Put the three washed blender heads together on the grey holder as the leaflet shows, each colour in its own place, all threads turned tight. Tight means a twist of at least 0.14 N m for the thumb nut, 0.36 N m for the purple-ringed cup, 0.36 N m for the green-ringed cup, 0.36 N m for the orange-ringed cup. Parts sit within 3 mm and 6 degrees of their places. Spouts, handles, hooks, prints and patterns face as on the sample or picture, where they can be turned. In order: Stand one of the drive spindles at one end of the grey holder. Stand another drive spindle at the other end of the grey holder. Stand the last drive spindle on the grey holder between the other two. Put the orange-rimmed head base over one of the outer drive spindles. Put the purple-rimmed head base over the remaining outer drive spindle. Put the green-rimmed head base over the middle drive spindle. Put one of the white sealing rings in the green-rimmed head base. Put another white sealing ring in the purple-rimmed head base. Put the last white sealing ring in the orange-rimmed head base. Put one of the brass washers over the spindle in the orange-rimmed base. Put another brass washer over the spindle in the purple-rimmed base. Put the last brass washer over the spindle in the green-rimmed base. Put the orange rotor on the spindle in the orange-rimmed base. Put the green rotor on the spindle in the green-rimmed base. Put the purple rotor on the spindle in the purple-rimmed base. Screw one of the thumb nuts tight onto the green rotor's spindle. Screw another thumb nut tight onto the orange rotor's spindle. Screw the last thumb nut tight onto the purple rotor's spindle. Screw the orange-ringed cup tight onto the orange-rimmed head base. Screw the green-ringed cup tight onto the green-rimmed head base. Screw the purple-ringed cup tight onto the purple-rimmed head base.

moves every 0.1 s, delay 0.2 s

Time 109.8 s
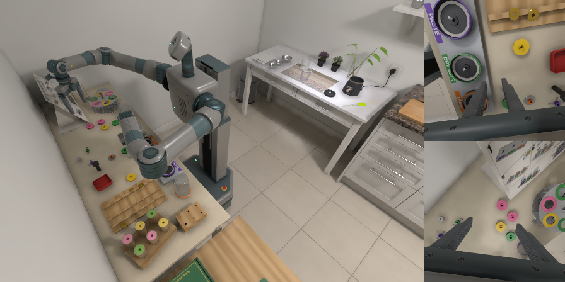C546 R296711525500600500522500598108e329664601 L395737448491599512422500437037e457664375

L500504413506500506500e567515477
L499505413506500506500e561518482
L499507414505500506500e552518487
L499509414505500506500e544519491
L499510414505500505500e534516494
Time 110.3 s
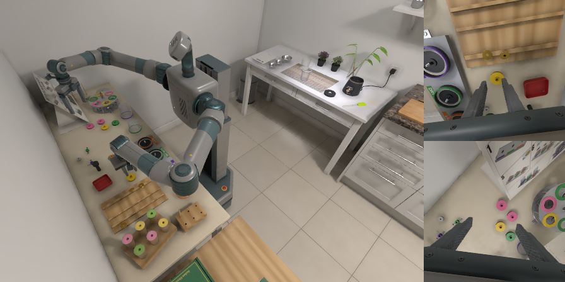C546 R296711525500600500522500598108e329664601 L395738416485597520422501437037e484671366

L499511414506500505500
L499510415506500505500
L500509422505500505500
L500508431504499505500
L500506446503499504500
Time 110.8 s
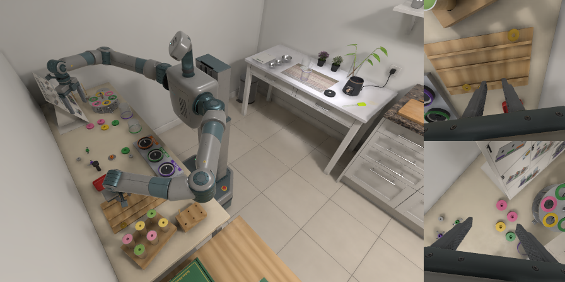C546 R296711525500600500522500598108e329664601 L394743382478593528422501437037e494677364

L500504462
L500502478500500502500
hold
hold
hold
